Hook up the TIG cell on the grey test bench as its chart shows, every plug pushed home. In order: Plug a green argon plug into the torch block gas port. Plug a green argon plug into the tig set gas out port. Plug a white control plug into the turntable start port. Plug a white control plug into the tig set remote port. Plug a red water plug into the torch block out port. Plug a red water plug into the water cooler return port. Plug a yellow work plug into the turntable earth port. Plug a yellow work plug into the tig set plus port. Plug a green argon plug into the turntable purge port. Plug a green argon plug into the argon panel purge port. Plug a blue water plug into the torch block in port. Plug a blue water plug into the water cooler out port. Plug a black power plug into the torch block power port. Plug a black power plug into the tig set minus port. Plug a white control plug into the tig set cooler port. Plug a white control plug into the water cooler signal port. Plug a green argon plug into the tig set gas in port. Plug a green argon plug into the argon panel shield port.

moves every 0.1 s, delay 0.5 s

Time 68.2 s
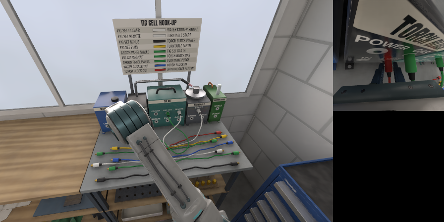C538 R469652412546567558577438511030e480564316 E489537

R493475468501501501500
R500472454501504502500
R514477445503510504500
R528484441504516507500
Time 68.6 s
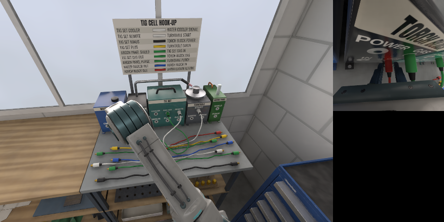C538 R467650410545567559578438511027e481563315 E489537

R542492445505519508500
R553495453505520508500
R561497467505521509500
R567498481505521509500
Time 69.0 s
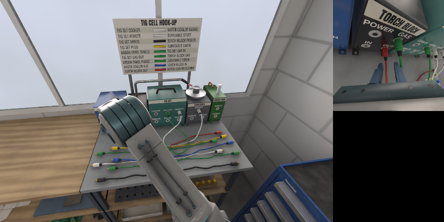C538 R468641394546567558580441505027e484551303 E489537

R571500494505521509500
R571501502505521509500
R570501507505520509500
R570500508505520508500
